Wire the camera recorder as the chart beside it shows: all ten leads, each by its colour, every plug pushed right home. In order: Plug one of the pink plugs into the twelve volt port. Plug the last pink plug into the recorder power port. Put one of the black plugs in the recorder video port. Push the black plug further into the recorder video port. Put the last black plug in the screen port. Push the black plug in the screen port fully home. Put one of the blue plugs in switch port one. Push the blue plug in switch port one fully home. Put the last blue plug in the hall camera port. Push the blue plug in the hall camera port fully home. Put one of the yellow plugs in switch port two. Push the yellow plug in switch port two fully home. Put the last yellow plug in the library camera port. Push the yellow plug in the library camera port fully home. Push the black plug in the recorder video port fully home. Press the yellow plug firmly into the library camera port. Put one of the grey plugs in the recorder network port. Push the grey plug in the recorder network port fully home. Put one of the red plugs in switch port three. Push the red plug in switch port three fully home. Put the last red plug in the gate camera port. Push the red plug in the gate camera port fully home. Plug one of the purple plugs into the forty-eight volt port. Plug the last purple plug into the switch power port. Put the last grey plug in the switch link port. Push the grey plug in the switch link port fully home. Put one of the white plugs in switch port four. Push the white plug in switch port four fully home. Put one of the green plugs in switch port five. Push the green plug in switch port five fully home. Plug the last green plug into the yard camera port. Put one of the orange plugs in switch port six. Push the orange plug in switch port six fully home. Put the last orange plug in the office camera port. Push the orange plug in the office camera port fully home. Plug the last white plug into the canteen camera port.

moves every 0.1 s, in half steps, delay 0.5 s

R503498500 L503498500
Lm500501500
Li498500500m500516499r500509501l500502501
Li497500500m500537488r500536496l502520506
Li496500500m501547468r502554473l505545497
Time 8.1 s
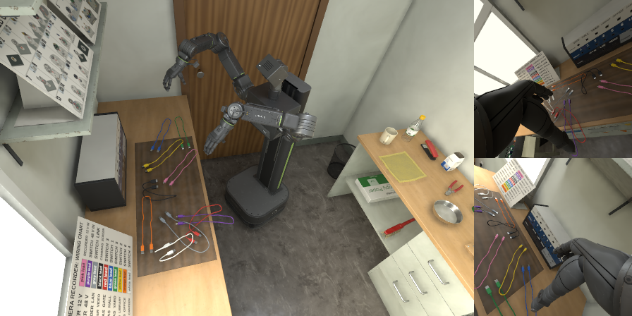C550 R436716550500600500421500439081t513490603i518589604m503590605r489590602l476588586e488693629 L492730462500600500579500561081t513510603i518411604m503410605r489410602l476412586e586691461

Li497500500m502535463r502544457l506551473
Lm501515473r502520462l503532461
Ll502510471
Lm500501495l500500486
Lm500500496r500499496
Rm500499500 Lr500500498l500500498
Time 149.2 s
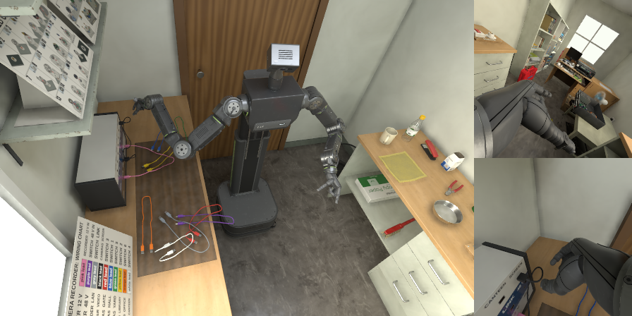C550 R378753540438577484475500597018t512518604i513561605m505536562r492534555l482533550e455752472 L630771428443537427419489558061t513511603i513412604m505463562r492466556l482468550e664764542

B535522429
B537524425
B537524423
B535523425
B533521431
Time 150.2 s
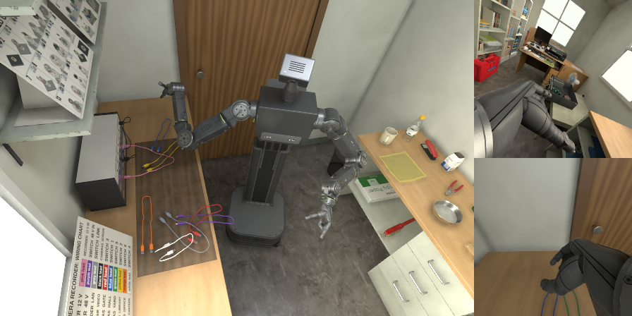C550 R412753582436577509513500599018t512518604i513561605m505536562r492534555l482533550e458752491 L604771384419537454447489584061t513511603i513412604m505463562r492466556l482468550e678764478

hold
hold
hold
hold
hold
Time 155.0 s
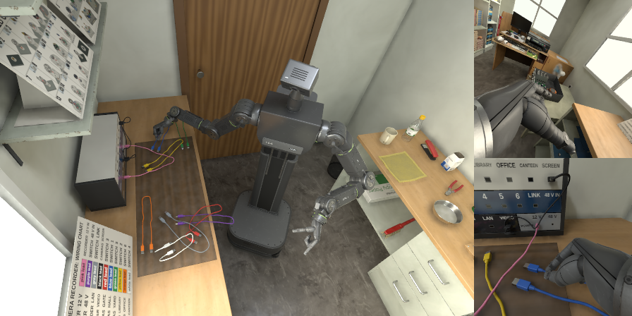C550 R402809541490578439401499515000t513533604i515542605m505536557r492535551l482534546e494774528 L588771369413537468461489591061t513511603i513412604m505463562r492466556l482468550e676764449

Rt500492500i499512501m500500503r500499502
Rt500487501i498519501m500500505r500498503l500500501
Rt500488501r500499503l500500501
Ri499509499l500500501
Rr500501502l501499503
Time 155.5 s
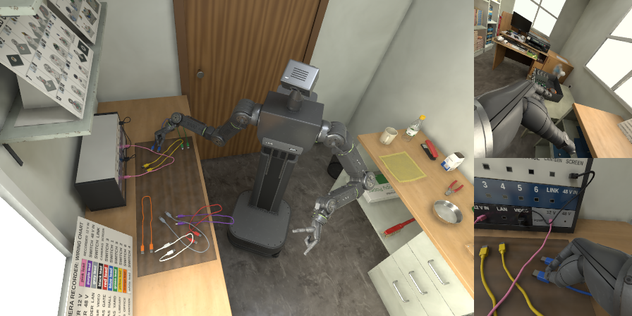C550 R405812533491582443401498513000t513533604i515542605m505536557r492535551l482534546e498777524 L588771368413537468461489591061t513511603i513412604m505463562r492466556l482468550e676764449

hold
hold
R503504500
R501508499
R501516499t500501500
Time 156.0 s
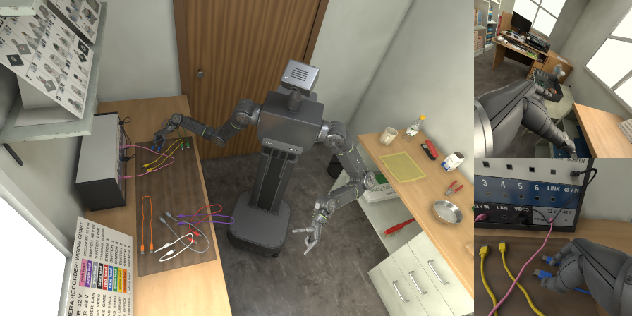C550 R404813533491582443401498513015t512520605i513559606m505536562r492533554l482534548e498777524 L588771369413537468461489591061t513511603i513412604m505463562r492466556l482468550e676764449

R500522497
R500522497
R501518499
R501510499
hold
hold
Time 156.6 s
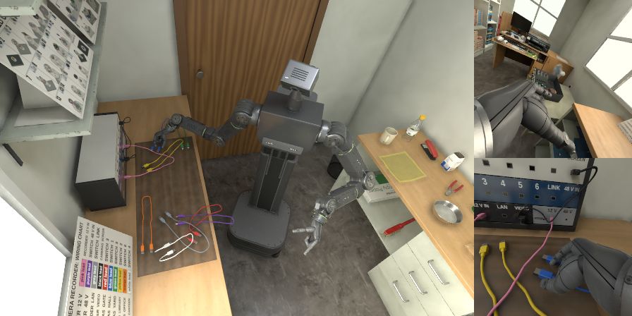C550 R405814533491582443401498513017t512519605i513560605m505536563r492534556l483533550e498777524 L588771369413537468461489591061t513511603i513412604m505463562r492466556l482468550e676764449

Rt500505500i500496500
hold
Rt500505500i500495500
Rt500505500i500495500
Rt499505500i500495500
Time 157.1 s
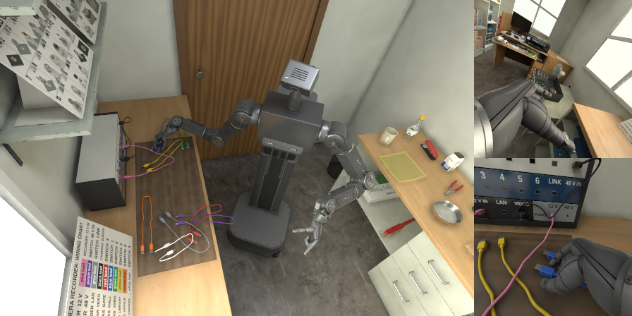C550 R404817532491582443401498513016t513520605i513560605m505536563r492534556l483533550e498777523 L588771369413537468461489591061t513511603i513412604m505463562r492466556l482468550e676764449

Rt499505500i500495500
Rt499505500i500495500
Rt499503499i500498499
Rt500507497i501494497m500500499r500500499l500500499
Rt500511496i502489496m500500497r499500497l500500498
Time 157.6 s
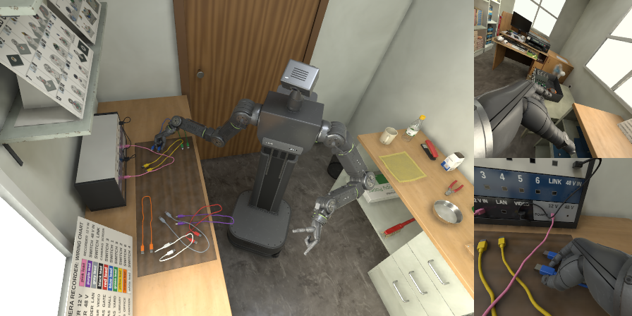C550 R404817532491582443401498513006t514526605i513553605m505536563r492534556l483533550e498777523 L588771369413537468461489591061t513511603i513412604m505463562r492466556l482468550e676764449

Rt500507497i501494498
Rt500505499i501495499m500500497l500500498
Rm500500497r500500498l500500498
Rr500500498
Rm500500498l500501498
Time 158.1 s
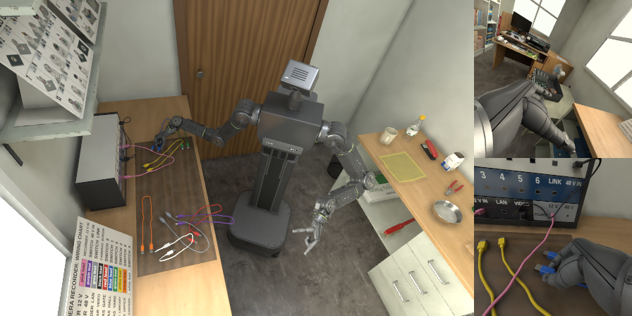C550 R404817532491582443401498513003t513528605i513551605m505536562r492534555l482533550e498777523 L588771368413537468461489591061t513511603i513412604m505463562r492466556l482468550e676764449

hold
Rt500507498i501493498r500501499
R501494501t500511496i501489496m500501498r500501498l500500499
R501488501m500500498l500501498
R501470501t501512496i502488496m500500498r500501498
R503450500m500500498r500501498l500501498
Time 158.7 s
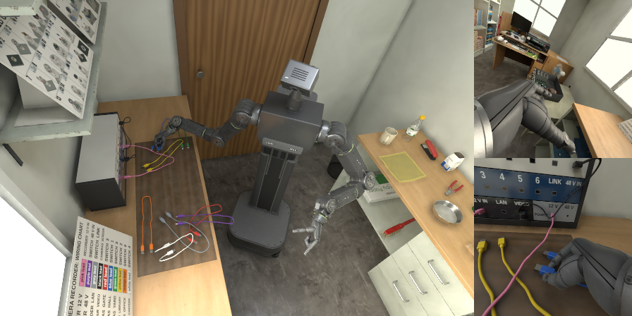C550 R404817532491582443401498513003t513528605i513551605m505537557r491534551l482534546e498777523 L588771369413537468461489591061t513511603i513412604m505463562r492466556l482468550e676764449

R509428502e517498520
R519414503t502513496i502488496m500501498e530496541
R539414505500504500500t502515495i502485495r500501499e555496555
R557420503500508500500t502518493i503483493e575498557
R567432491497518500500t502520492i503480491e588508531
R571442478494528500500t503522491i504478490
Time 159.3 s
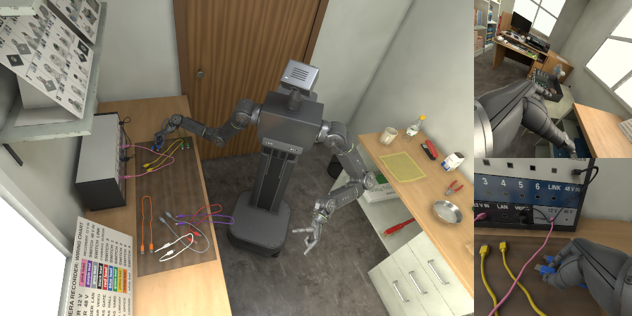C550 R405811532491582443401498513003t513529604i514551605m506537554r492536548l481535543e499777524 L588771368413537468461489591061t513511603i513412604m505463562r492466556l482468550e676764449

R565450464494538500500t504524489i501476488
R557452452494544500500t506524489e577524465
R551452446494548500500i505477489e567524453
R547452445496550502500i504477489e556524440
R545454447496548502500e546520437
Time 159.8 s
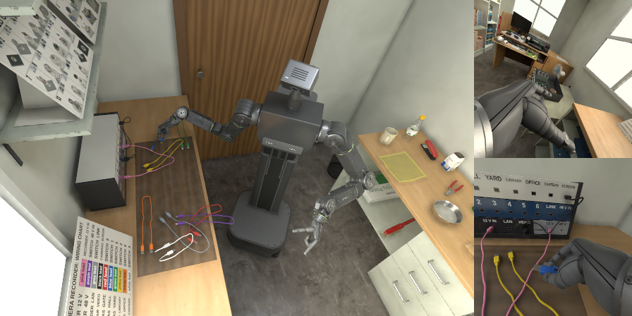C550 R414795532486582445402498522002t511530604i516550605m506538552r492536547l481535543e513778532 L588771369413537468461489591061t513511603i513412604m505463562r492466556l482468550e676764449

R541456451496546502500e540514447
R533464460496538502500e531508463
R524474470496528502500e521506476
R515484484e512504489
R507492493t502521491i504480491e506502497
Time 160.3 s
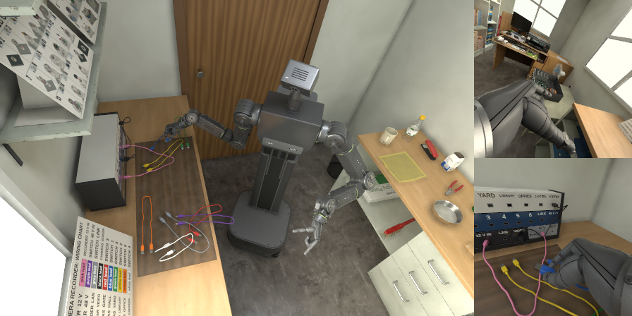C550 R424787523470581449413498549002t514530604i513550605m506538552r492536547l481535543e524782525 L588771369413537468461489591061t513511603i513412604m505463562r492466556l482468550e676764449

Rt500513495i502487495
Rt500511497i502490497
hold
hold
Rt501511496i501488496
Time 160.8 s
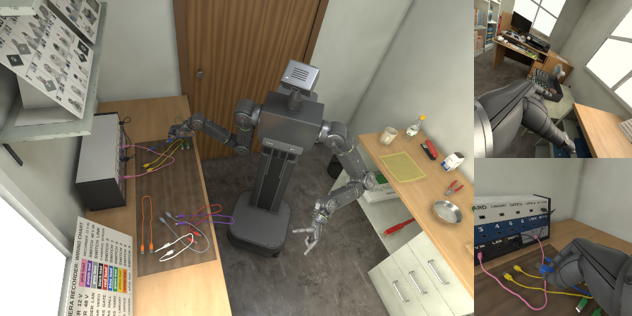C550 R429781517459579455425499567002t515530604i513550605m506538552r492536547l481535543e530784517 L588771368413537468461489591061t513511603i513412604m505463562r492466556l482468550e676764449

hold
hold
R499500501500502500500
hold
hold
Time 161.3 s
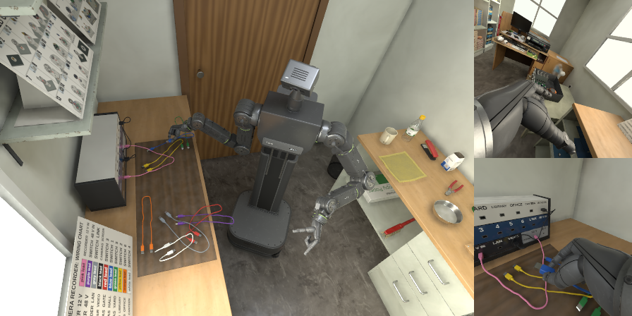C550 R429781516459579455425499567003t514529605i513551605m506538552r492536547l481535543e530784517 L588771368413537468461489591061t513511603i513412604m505463562r492466556l482468550e676764449

hold
hold
B506504500
B518510500
B531518501
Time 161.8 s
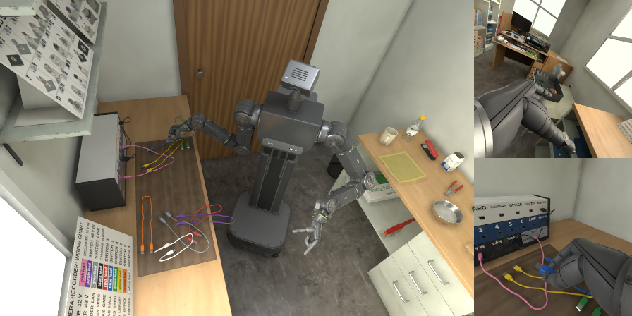C550 R429781516458579456426499567003t514529604i513551605m506538552r492536547l481535543e530784517 L588771368413537468461489591061t513511603i513412604m505463562r492466556l482468550e676764449

B541524501
R504498487 B548529501
B551530501
B549529502
B542524502
B531518501
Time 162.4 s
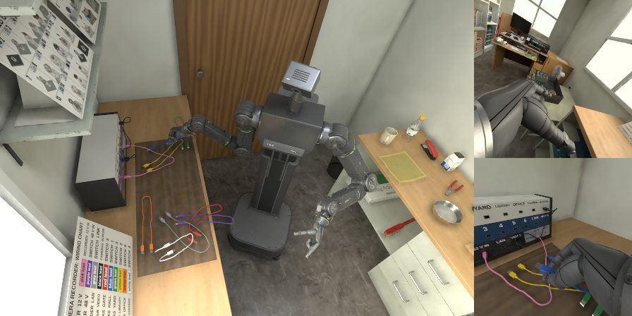C550 R430781511458579455426499567003t514529604i513551605m506538552r492536547l481535543e532784509 L589770363413537467461489591061t513511603i513412604m505463562r492466556l482468550e678764441

B518511500
hold
hold
hold
hold
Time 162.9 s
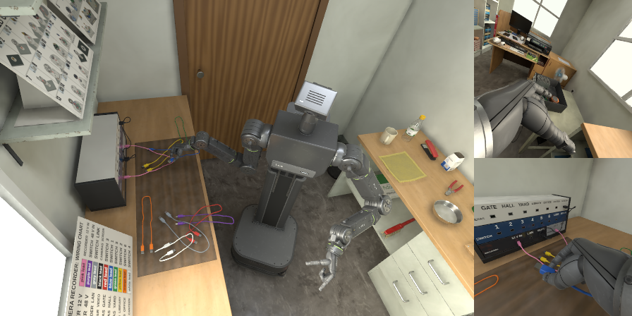C550 R438781477458579456426498567003t514529604i513551605m506538552r492536547l481535543e539784478 L598772330413537467461488591061t513511603i513412604m505463562r492466556l482468550e686764411

hold
hold
hold
hold
R492494500500506500500e489500501
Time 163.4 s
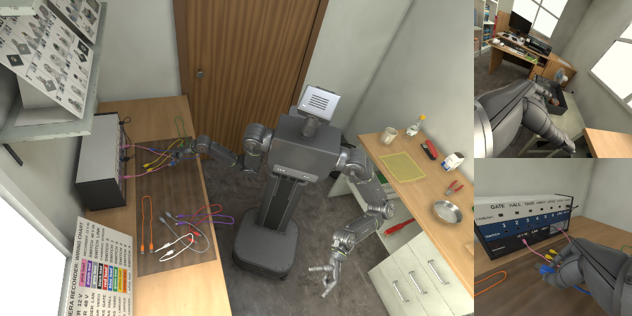C550 R438781476459579455426499567003t514529604i513551605m506538552r492536547l481535543e540784476 L599771329413537467461489591061t513511603i513412604m505463562r492466556l482468550e687764409

R481488494500512500500e476502497
R462476485499522501500e449504479
R446466479499530501500e425508446
R436456475497538503500e399506361
R432454474497540503500t500512496i502487495e387488294
